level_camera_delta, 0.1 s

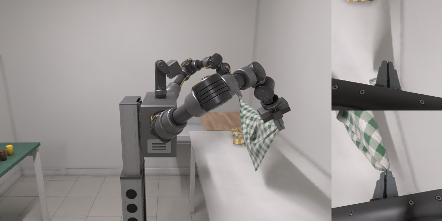R 481 350 1007, 50 83 24, 87 -49 -8, 3. L 489 350 1633, 52 81 -26, 73 -58 -35, 2. Base. Camera 1609, 0 26 96, 100 1 0

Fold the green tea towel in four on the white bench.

R500500500500500500503 L500500499500500500498
